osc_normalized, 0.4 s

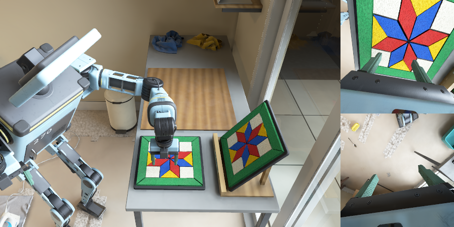R 332 -317 251, 0 0 -100, 20 98 0, 110. L 587 148 58, 0 0 -100, 87 50 0, 81. Base. Camera 977 -474 988, -38 64 -67, 86 51 0

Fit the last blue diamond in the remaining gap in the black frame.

[0.000, 0.000, 0.000, 0.000, 0.000, 0.000, -1.00, -0.110, 0.297, 0.216, -0.003, 0.004, 0.117, -0.49, 0.000, 0.000, 0.000]
